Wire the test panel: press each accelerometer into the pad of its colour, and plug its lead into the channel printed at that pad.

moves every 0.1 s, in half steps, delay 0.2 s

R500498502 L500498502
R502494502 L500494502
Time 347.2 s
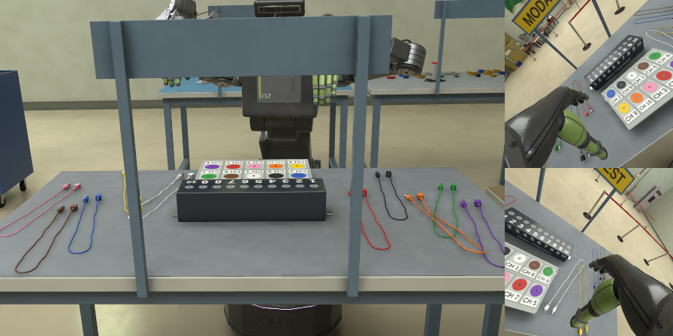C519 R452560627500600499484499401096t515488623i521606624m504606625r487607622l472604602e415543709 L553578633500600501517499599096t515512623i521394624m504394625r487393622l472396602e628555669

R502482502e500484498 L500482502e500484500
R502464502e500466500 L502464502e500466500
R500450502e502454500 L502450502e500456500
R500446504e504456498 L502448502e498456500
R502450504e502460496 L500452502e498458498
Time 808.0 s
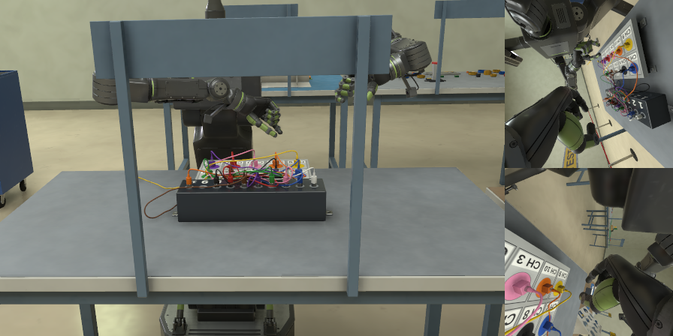C519 R520601628569564465545500589011t515529624i515565625m506543574r490540566l478539560e408559596 L563572580442550436574500433013t518473606i517433608m506457574r490460566l478461559e608544666

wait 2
Rt499494502i499508502
Rt500481502i499522502
Rt500468500i500533499
Rt501466497i501531496
hold
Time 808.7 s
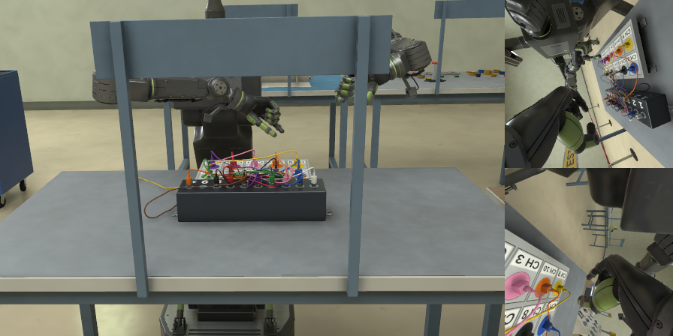C519 R520601628569564465545500589029t515517626i514580628m506543575r490540567l479539560e408559596 L563572580442550436574500433013t518473606i517433608m506457574r490460566l478461559e608544666

hold
Rt500496499
Ri500501500
R496498502t500508502i500493502
R478498502504502504500t500516501i500481497
R456498505509502513500t500516498i500483497
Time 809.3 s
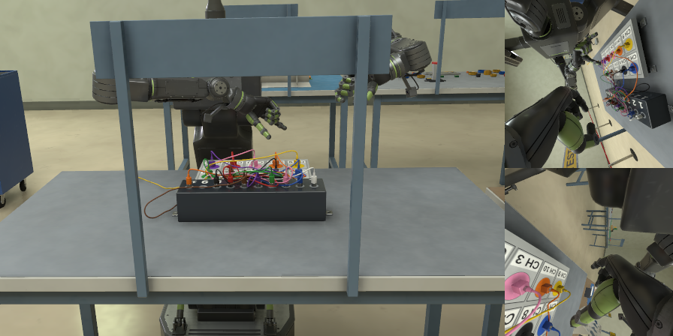C519 R520601628569564465545500589071t515488623i515606624m506543575r490540567l479539560e408559596 L563572580442550436574500433013t518473606i517433608m506457574r490460566l478461559e608544666

R431498505513502519500t500511495i500487490e462450505
R411498503516504525500t500510489i501488485e445440510
R399498504518504529500t501511485i501489488
R395498504520504532500t501512487i501490493
R395498504520504532500t501512492i501491498
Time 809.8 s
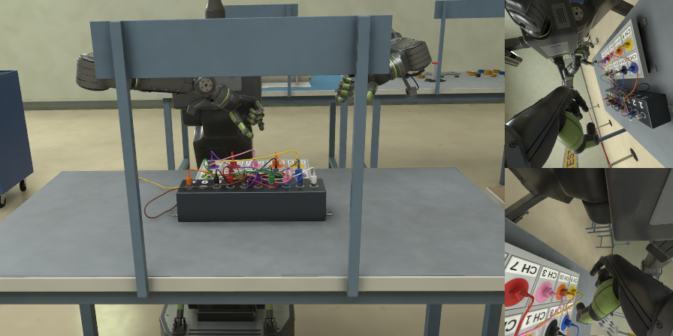C519 R503601628557577471548498588036t516510617i516578612m506543575r490540567l479539560e398550598 L563572580442550436574500433013t518473606i517433608m506457574r490460566l478461559e608544666

R395498504520504532500t501509497i501494499
R395498504520504532500t500504500i500496500
R395498504522504532500
R395498504522504532500t500499500i500499500
R396500502520504532500t500502500
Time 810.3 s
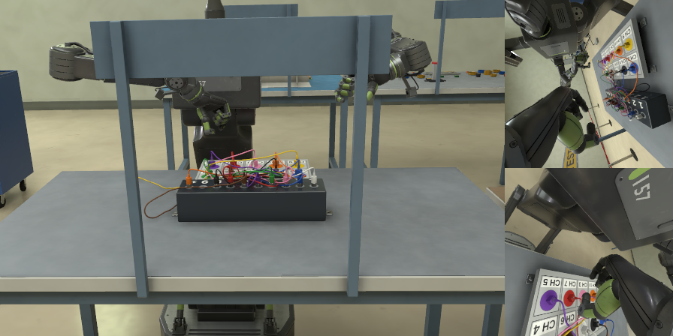C519 R474602630532594485552496585017t517524607i517568608m506543575r490540567l479539560e378545607 L563572580442550436574500433013t518473606i517433608m506457574r490460566l478461559e608544666

R394502502520504532500t500499499i500499499
R394502502520506534500t500503498i501495498m500500498r500501498l500500499
R396502502520506534500t500501499i500498499m500500499r500500499l500501500
R398508502520504534500t501506499i501495499m500500498r500500498l500500498
R406522501522504532500t500501501i499503501m500500501r500500501l500500501e480498527
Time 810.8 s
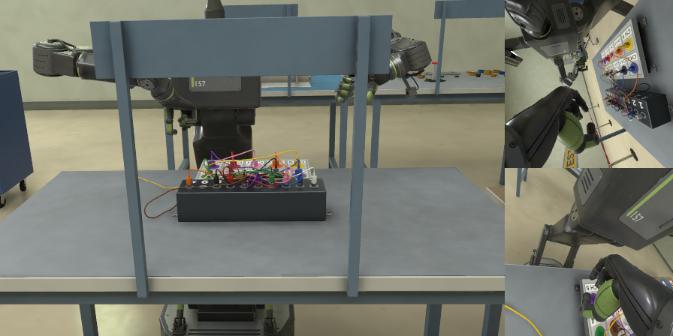C519 R446602631504600503558496582014t517525606i518565607m506543573r490540566l479539559e362543620 L563572580442550436574500433013t518473606i517433608m506457574r490460566l478461559e608544666

R416540500522504534500e491506511
R430562499520504534500l500500501
R444580500520504534500
R456584501518504529500
R464580501514504525500
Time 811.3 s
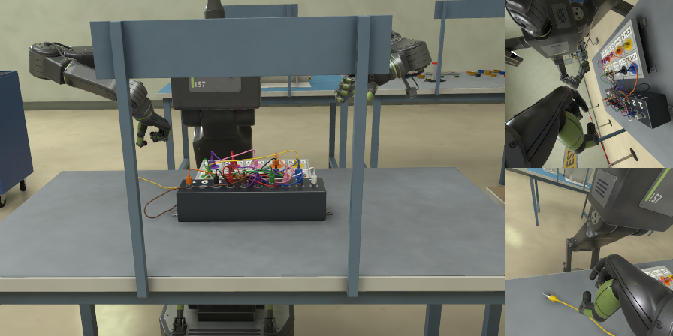C519 R423613632476594522562497578014t517527606i517568607m506543574r490540566l479539560e357545626 L563572580442550436574500433013t518473606i517433608m506457574r490460566l478461559e608544666

R476562502509502517500
R490542501504500506500
R496522502
hold
hold
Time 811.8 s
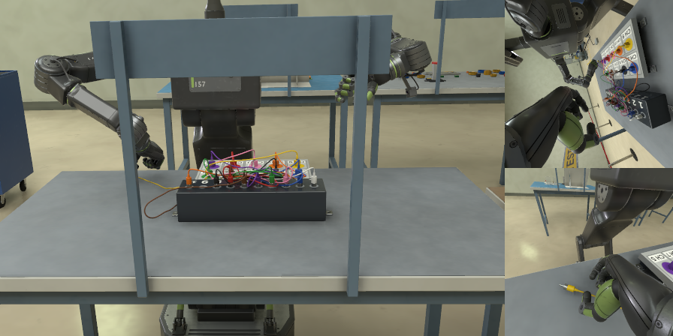C519 R415630632462586533564499577014t517527606i517568607m506543574r490540566l479539560e361554620 L563572580442550436574500433013t518473606i517433608m506457574r490460566l478461559e608544666

hold
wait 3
R500500500
hold
hold
hold
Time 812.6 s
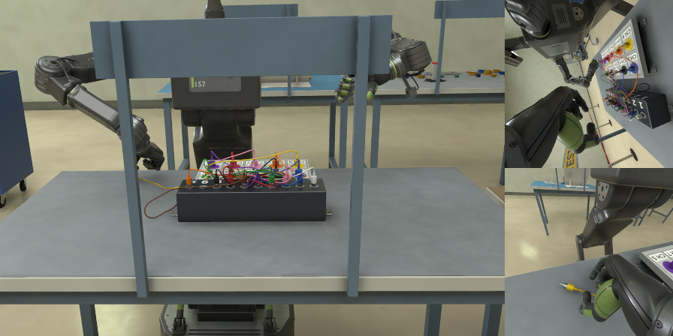C519 R416631632462587532564500577014t517527606i517568607m506543574r490540566l479539560e361554620 L563572580442550436574500433013t518473606i517433608m506457574r490460566l478461559e608544666

R483510517500498500500
R470524532500494500500
R463534535500494500500
R468536532500496500500
R478530520
R491522509
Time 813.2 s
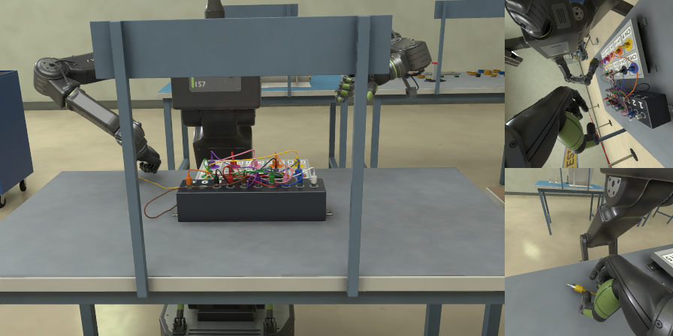C519 R411635636461587531562500579014t517527606i517568607m506543574r490540566l479539560e359556623 L563572580442550436574500433013t518473606i517433608m506457574r490460566l478461559e608544666

R498512502
hold
hold
hold
Rt500505500i501495500
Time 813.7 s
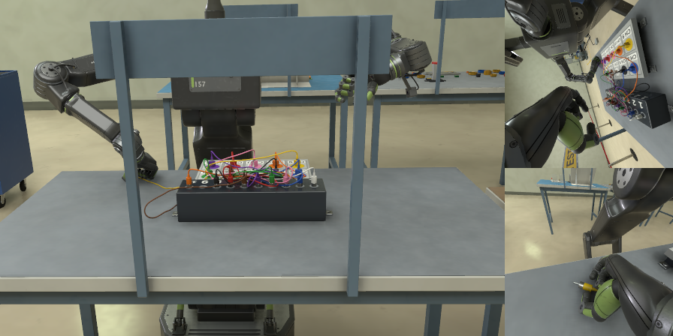C519 R408640639460586531561500579014t518527606i517568607m506543574r490540566l479539560e358559624 L564572580442550436574500433013t518473606i517433608m506457574r490460566l478461559e608544666

hold
hold
Ri500495500
hold
Rt499498500i500495500
Rt499496500i500495500
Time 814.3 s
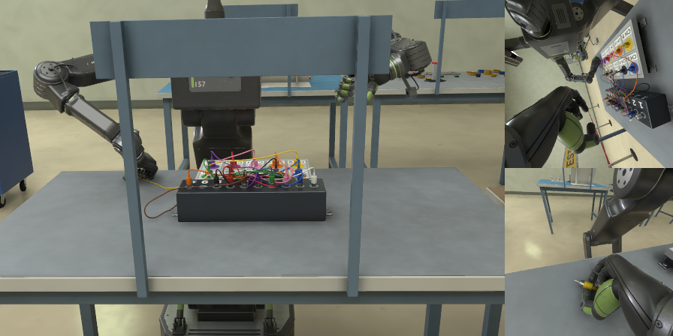C519 R408640639460586531561500579007t518531606i518562608m506543574r490540566l479539560e358559624 L563572580442550436574500433013t518473606i517433608m506457574r490460566l478461559e608544666

hold
Ri501495500
Ri501495500
Ri501495500
Ri499500500
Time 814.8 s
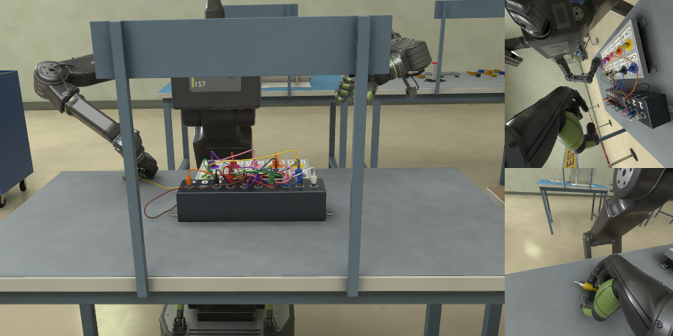C519 R408640639460586531561499579006t518528606i519556608m506543574r490540566l479539560e358559624 L564572580442550436574500433013t518473606i517433608m506457574r490460566l478461559e608544666

Rt501511497i502491494m500500499r500500498l500500499
Rt502522490i504482485m500500497r500500497l500500497
Rt504530483i505475478l501500497
Ri502476478m500500497r500500497
Rt504529480i505473476m500500497r500500497l501501498
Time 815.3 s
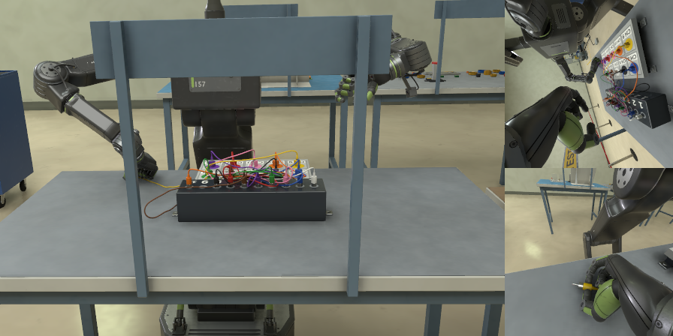C519 R408640639460586531561500579003t518531606i521554608m506543572r491540564l479539558e358559624 L563572580442550436574500433013t518473606i517433608m506457574r490460566l478461559e608544666

Rm500500497l500500498
Ri507472476m500500497r499500497l500500498
Rm500500497l500500498
Rt503526481m500500497r500500497l500501498
hold
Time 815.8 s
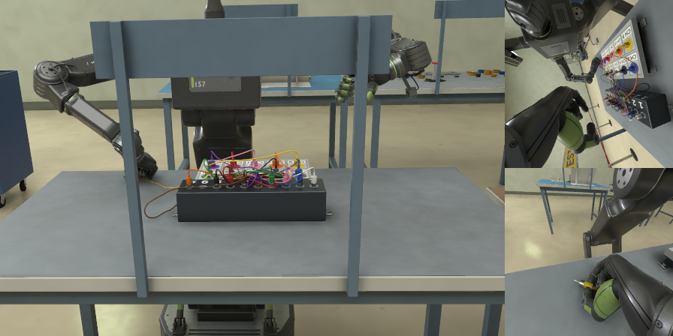C519 R408640639460587531561500579000t518534606i519556609m506543568r490540560l479539555e358559624 L563572580442550436574500433013t518473606i517433608m506457574r490460566l478461559e608544666

Ri507471475m500501497r500501498l500501498
R500498504e502494496
R500478502
R500450498496498498500m500501499r500501499l500501499
R507424490489500487500t502522484i506473478m500501499
R513406483484500477500t502518488i506476483m500501498r500501498l500501498
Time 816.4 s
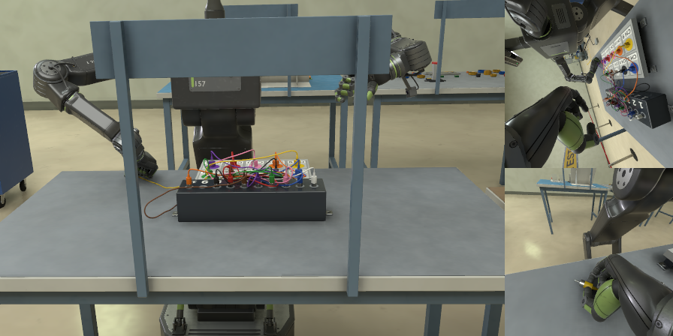C519 R408638639460587531561500579000t518535606i519556609m506544563r490541557l478541552e358557624 L563572580442550436574500433013t518473606i517433608m506457574r490460566l478461559e608544666

R516398477482500473500t501514491i504480486m500501498
R516394473480500472500t501515490i505479485m500500499r499501499
R518394471480500472500t502518487i506477482r499502500
R522400470478498470500t502521485i506475479m500499501l500500501e483466539
R529408462478498468500t503524483i507473477r500501500e490472525
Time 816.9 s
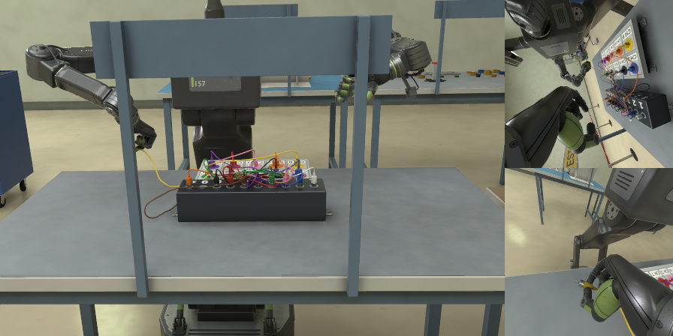C519 R413614633478596517561500580001t518534607i519555609m506546561r490542555l478542550e350546636 L563572580442550436574500433013t518473606i517433608m506457574r490460566l478461559e608544666

R533418456478500468500t503526480i508471473e497478514
R540432447478500468500
R547446441478500468500
R555460434478500468500t503525481
R560474428478500470500
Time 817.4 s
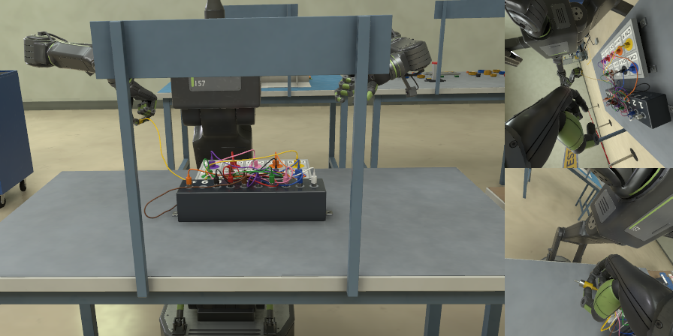C519 R422591621506600496560499580001t518535606i518556609m506545562r490544556l478542551e347539642 L563572580442550436574500433013t518473606i517433608m506457574r490460566l478461559e608544666

R564488425478500470500
R566496423476500470500
R568500423476500470500e527506456
R568502423478500470500
R566502423478500470500
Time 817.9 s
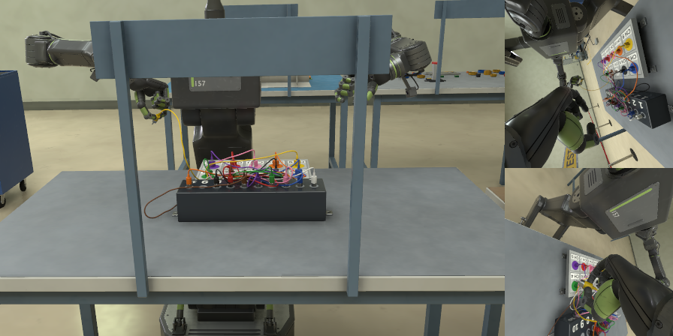C519 R440585600533591476559499580000t518535606i518556609m506545562r490544556l478542551e352539632 L563572580442550436574500433013t518473606i517433608m506457574r490460566l478461559e608544666

R566504421478500470500
R568504421478500470500
R566506421478500468500
R560514418476500468500
R552526418476500470500
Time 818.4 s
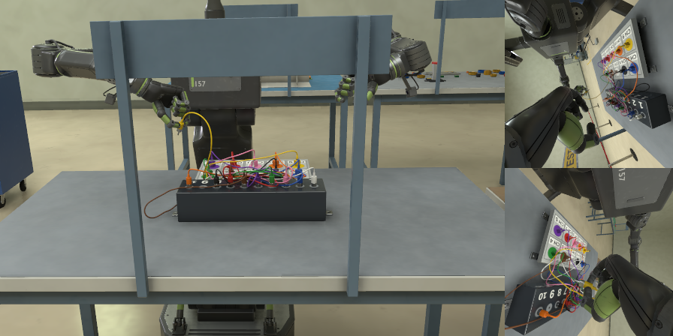C519 R459585577555573460559499581000t518535606i518556609m506545562r490544556l478542551e362545619 L563572580442550436574500433013t518473606i517433608m506457574r490460566l478461559e608544666

R536542424478500472500
R519552435482500475500
R507550462489502483500
R501536486494502494500t502523483i507472475
R498518498t502521486i507474478
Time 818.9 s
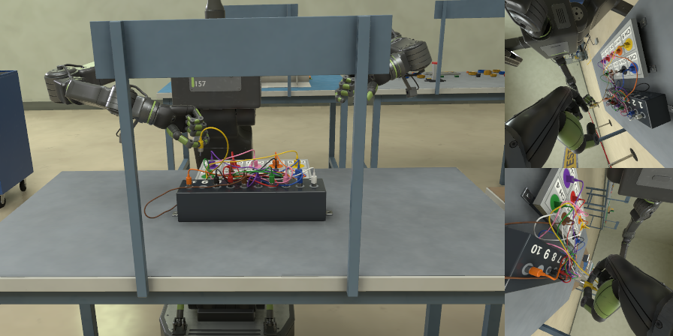C519 R472593555571548449558500581000t518535606i518556609m506545562r490544556l478542551e373562611 L564572580442550436574500433013t518473606i517433608m506457574r490460566l478461559e608544666

Rt501517489i506476482m500501499r500501499l500500499
Rt500512492i504480486r500501498
Rt500510493i504482487r500500499
R498502502m500500501l501500500
R494518504502500496500
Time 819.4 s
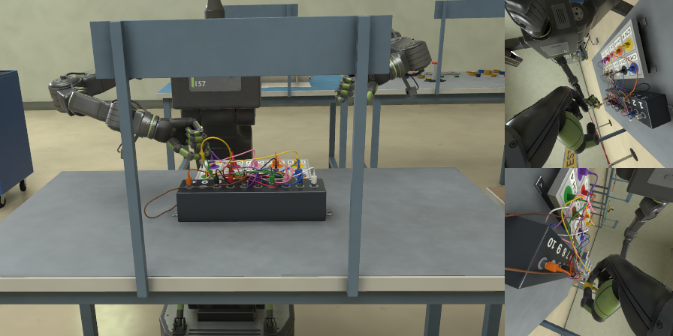C519 R473598553572545447559500581001t518534607i519555609m506546561r490544555l477542550e374567611 L563572580442550436574500433013t518473606i517433608m506457574r490460566l478461559e608544666

R492534503502500494500
R494544502502500496500
R498544502
R499536508
R499522514
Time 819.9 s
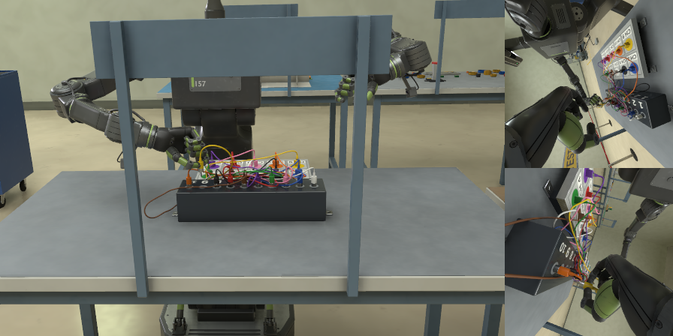C519 R472604553573544448559497581002t518534607i519555609m506546562r490544555l478542550e375571612 L563572580442550436574500433013t518473606i517433608m506457574r490460566l478461559e608544666

R498508520t502513492i504482489r500500501l500500501
R496500522
R497502514
R498508506
R500510502
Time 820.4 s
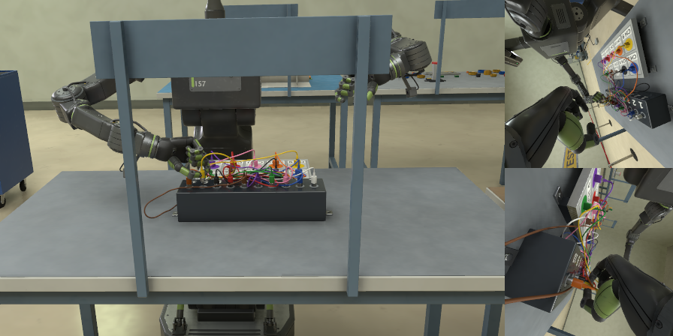C519 R472610556573544448559497581002t518533607i518555609m506546562r490544555l478542550e374574614 L563572580442550436574500433013t518473606i517433608m506457574r490460566l478461559e608544666

R500508502
R500504502
Rt502517490i505480486
Rt502520487i505477483
Rt503523485i506475480
